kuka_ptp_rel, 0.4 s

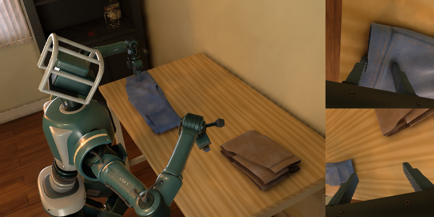R joints 117 81 -96 119 -69 70 46, 422 -266 967, 37 46 -81, 0 -87 -50, 90. L joints 103 69 -110 65 -78 86 -6, 474 542 815, 1 -9 -100, 1 -100 9, 49. Torso joints 244. Base. Camera -60 -1142 1834, 30 76 -58, 90 -43 -10

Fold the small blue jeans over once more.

R: PTP_REL {A1 -0.01, A2 -0.06, A3 -0.01, A4 -0.02, A5 -0.02, A6 -0.01, A7 0.03}
L: PTP_REL {A1 -0.01, A2 0.13, A3 0.04, A4 1.47, A5 -0.38, A6 -0.39, A7 1.24}
L: GRIP(36.6)
